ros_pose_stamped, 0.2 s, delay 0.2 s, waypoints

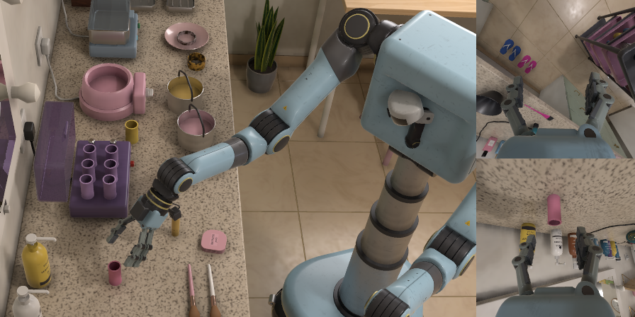R 752 -352 924, 68 -9 -73, 14 99 1, 71. L 615 241 956, 0 0 -100, 0 100 0, 104. Camera 1407 429 2338, -56 -40 -73, -66 75 9
right_pose: {position: {x: 0.7521, y: -0.3519, z: 0.9244}, orientation: {x: 0.070, y: 0.927, z: -0.021, w: 0.368}}
right_gripper: {position: 0.0714}
left_pose: {position: {x: 0.6155, y: 0.2411, z: 0.9561}, orientation: {x: 0.001, y: -1.000, z: 0.000, w: 0.002}}
left_gripper: {position: 0.1040}

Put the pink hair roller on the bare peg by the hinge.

right_pose: {position: {x: 0.7698, y: -0.3562, z: 0.8809}, orientation: {x: 0.073, y: 0.926, z: -0.022, w: 0.369}}
right_gripper: {position: 0.0578}
left_pose: {position: {x: 0.6156, y: 0.2412, z: 0.9557}, orientation: {x: 0.001, y: -1.000, z: 0.000, w: 0.000}}
